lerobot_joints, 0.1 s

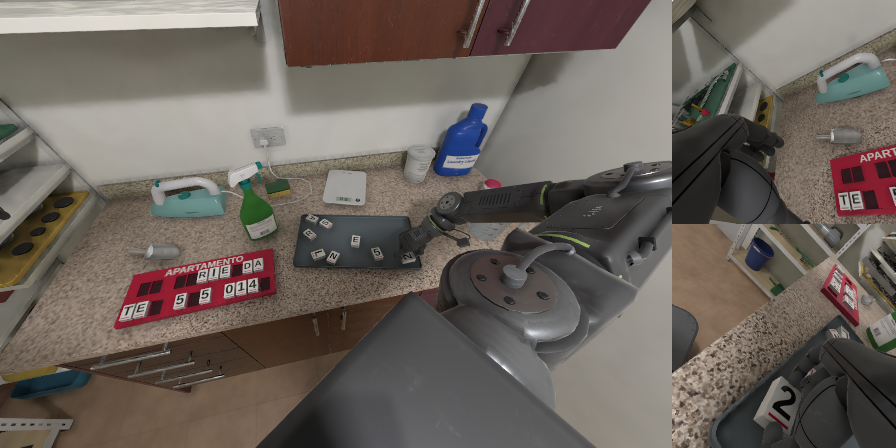R joints 76 106 -118 101 137 -45 -105, 254 -469 943, 0 0 -100, 45 89 0, 22, tips 14 15 91, 13 63 91, 5 37 53, -8 36 47, -18 35 42. L joints 132 43 -115 105 88 -68 62, 546 164 1296, 0 0 -100, -100 0 0, 81, tips 13 10 103, 18 -89 104, 3 -90 105, -11 -90 102, -24 -88 86. Torso joints 856. Base. Head -41 48. Camera 112 -54 1524, 50 -44 -75, -66 -75 0
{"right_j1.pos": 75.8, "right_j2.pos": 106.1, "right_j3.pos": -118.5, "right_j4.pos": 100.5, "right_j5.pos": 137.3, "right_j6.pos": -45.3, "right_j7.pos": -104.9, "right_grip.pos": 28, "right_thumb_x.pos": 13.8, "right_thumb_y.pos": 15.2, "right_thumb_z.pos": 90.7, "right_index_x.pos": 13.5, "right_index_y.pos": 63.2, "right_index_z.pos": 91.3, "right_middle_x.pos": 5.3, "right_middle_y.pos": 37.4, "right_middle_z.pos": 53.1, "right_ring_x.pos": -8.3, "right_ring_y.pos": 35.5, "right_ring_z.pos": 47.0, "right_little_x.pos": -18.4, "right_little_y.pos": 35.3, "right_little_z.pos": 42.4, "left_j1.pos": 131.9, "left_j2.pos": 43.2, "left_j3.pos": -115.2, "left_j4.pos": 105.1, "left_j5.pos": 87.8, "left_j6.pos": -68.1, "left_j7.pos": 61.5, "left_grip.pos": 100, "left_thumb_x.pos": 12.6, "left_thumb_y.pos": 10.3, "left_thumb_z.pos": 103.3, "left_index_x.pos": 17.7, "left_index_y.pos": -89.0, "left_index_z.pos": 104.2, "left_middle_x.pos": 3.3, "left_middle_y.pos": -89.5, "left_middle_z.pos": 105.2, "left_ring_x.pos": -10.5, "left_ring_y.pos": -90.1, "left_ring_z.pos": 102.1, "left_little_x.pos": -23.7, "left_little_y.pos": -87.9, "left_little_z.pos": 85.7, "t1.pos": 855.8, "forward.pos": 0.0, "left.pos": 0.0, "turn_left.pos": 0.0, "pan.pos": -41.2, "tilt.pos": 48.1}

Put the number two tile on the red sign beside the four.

{"right_j1.pos": 70.5, "right_j2.pos": 106.3, "right_j3.pos": -112.5, "right_j4.pos": 112.2, "right_j5.pos": 129.2, "right_j6.pos": -31.3, "right_j7.pos": -83.1, "right_grip.pos": 9, "right_thumb_x.pos": 14.3, "right_thumb_y.pos": 30.6, "right_thumb_z.pos": 86.4, "right_index_x.pos": 15.6, "right_index_y.pos": 47.8, "right_index_z.pos": 85.8, "right_middle_x.pos": 5.4, "right_middle_y.pos": 37.4, "right_middle_z.pos": 53.0, "right_ring_x.pos": -8.4, "right_ring_y.pos": 35.7, "right_ring_z.pos": 46.9, "right_little_x.pos": -18.1, "right_little_y.pos": 35.3, "right_little_z.pos": 42.2, "left_j1.pos": 131.8, "left_j2.pos": 43.2, "left_j3.pos": -115.2, "left_j4.pos": 104.9, "left_j5.pos": 87.8, "left_j6.pos": -68.1, "left_j7.pos": 61.5, "left_grip.pos": 100, "left_thumb_x.pos": 12.6, "left_thumb_y.pos": 10.3, "left_thumb_z.pos": 103.3, "left_index_x.pos": 17.7, "left_index_y.pos": -89.0, "left_index_z.pos": 104.3, "left_middle_x.pos": 3.3, "left_middle_y.pos": -89.5, "left_middle_z.pos": 105.2, "left_ring_x.pos": -10.5, "left_ring_y.pos": -90.1, "left_ring_z.pos": 102.1, "left_little_x.pos": -23.7, "left_little_y.pos": -87.9, "left_little_z.pos": 85.7, "t1.pos": 855.8, "forward.pos": 0.0, "left.pos": 0.0, "turn_left.pos": 0.0, "pan.pos": -41.1, "tilt.pos": 48.1}
